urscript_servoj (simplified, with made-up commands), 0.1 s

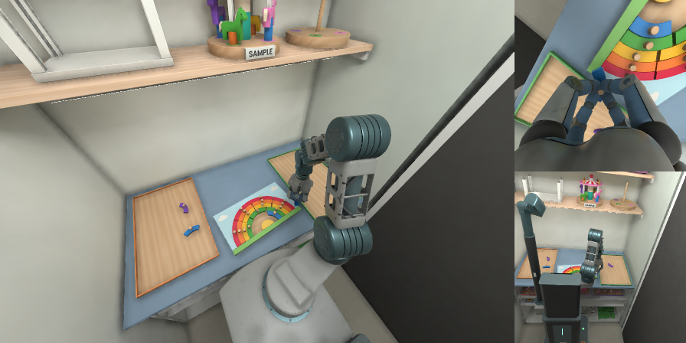R joints 80 -63 17 130 3 34 -17, 361 -267 85, -3 -4 -100, 100 -3 -3, 7, tips 0 -11 158, 13 0 156, 0 14 158, -13 0 157. Torso joints 575. Base. Camera 11 127 788, 62 -30 -73, -44 -90 0
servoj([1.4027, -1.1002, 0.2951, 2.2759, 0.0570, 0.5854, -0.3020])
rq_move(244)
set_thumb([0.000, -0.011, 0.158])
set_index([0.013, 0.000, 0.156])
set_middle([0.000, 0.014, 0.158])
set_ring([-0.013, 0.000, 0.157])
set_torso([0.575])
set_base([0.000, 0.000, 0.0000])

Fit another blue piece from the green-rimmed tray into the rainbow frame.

servoj([1.2994, -1.1497, 0.2410, 2.3579, 0.0343, 0.5761, 0.0203])
rq_move(255)
set_thumb([0.000, -0.001, 0.152])
set_index([0.001, 0.001, 0.149])
set_middle([-0.001, -0.002, 0.148])
set_ring([0.003, 0.001, 0.148])
set_base([0.000, 0.000, 0.0002])
